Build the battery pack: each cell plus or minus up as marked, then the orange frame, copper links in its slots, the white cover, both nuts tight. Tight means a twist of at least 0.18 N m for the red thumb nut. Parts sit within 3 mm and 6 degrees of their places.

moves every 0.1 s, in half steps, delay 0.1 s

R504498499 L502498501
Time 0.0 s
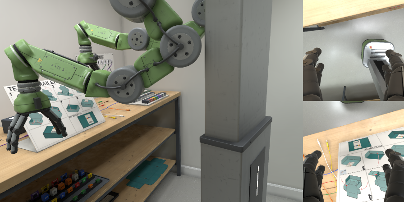C513 R417534525500600500435500424126t518426647i518574647m482574647r482426647e489487498 L409562407500600500565500576126t518574647i518426647m482426647r482574647e482521399

R511500507500502500500
R524502517500504500500
R545506533500510500500 L504498499
R565508551500514500500
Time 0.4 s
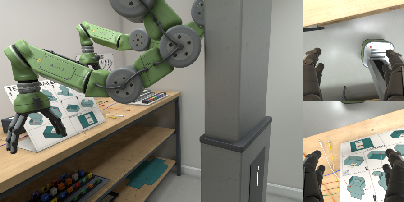C513 R420535527500600500433500425126t518426647i518574647m482574647r482426647e490488499 L408562407500600500565500576126t518574647i518426647m482426647r482574647e482521399

R580510563500518500500
R586512565500520500500
R589516563500520500500
R589518561500520500500
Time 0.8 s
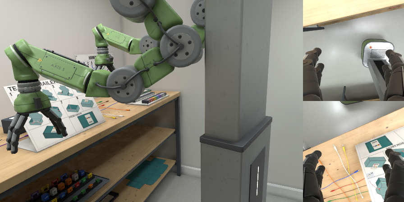C513 R437537541499600500424500435126t518426647i518574647m482574647r482426647e501494503 L409562407500600500565500576126t518574647i518426647m482426647r482574647e482521399

R590518559501522498500
R593518556501522498500
R594518550499522498500e553514510
R595518546499522498500e551514510
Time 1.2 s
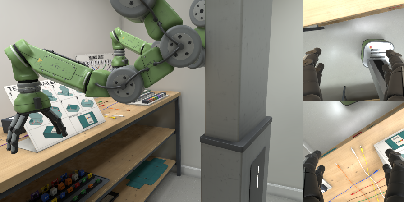C513 R457542554499600500414499449126t518426647i518574647m482574647r482426647e513500506 L409562407500600500565500576126t518574647i518426647m482426647r482574647e482521399

R598520545501522498500e550518507
R599522541501524498500e551522503
R600520535500524500500e550520499
R601520532500524500500e551520497
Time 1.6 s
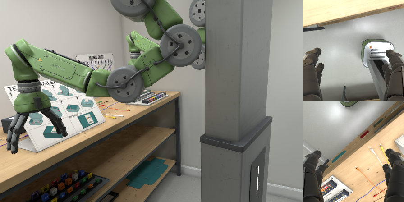C513 R478546563499600500407499464126t518426647i518574647m482574647r482426647e525504507 L409562407500600500565500576126t518574647i518426647m482426647r482574647e482521399

R603522526501524498500e547520494
R604524522501524498500e547518488
R604524516501526498500
R605524512501526498500
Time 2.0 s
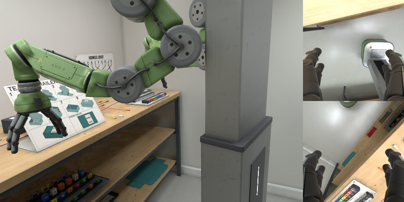C513 R500551569499600500402499482126t518426647i518574647m482574647r482426647e536509505 L409562407500600500565500576126t518574647i518426647m482426647r482574647e482521399

R606524508501526498500
R605524503501526498500
R604526497499526498500
R604528491498528499500
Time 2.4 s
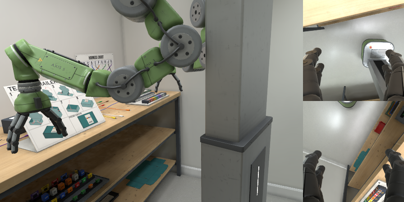C513 R523557571499600500400499502126t518426647i518574647m482574647r482426647e546513500 L409562407500600500565500576126t518574647i518426647m482426647r482574647e482521399

R604528485500528500500
R603528480501528498500
R600528475501528498500
R600530469501530498500
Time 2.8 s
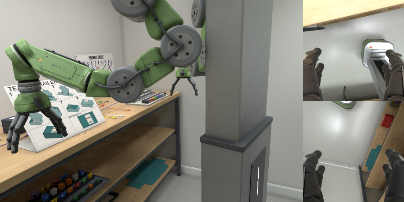C513 R548564567499600500403499526126t518426647i518574647m482574647r482426647e554519492 L409562407500600500565500576126t518574647i518426647m482426647r482574647e482521399

R599532465499530498500
R594532459499530498500
R591532454501532498500
R590532450501532498500
